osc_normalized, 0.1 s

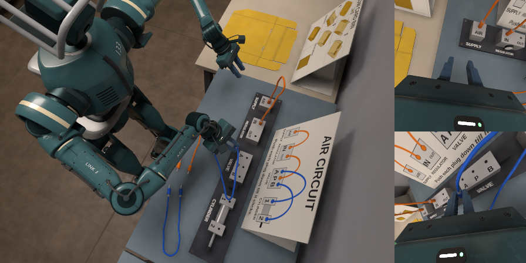R 538 19 969, 58 18 -79, -28 -87 -40, 12. L 437 347 971, 61 -1 -79, -1 -100 0, 32. Base. Camera 604 -342 1836, -22 38 -90, 91 41 -5

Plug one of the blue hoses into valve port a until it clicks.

[0.029, 0.003, -0.010, -0.118, -0.088, 0.080, 1.00, 0.000, 0.000, 0.000, 0.000, 0.000, 0.000, 0.43, 0.000, 0.000, 0.000]
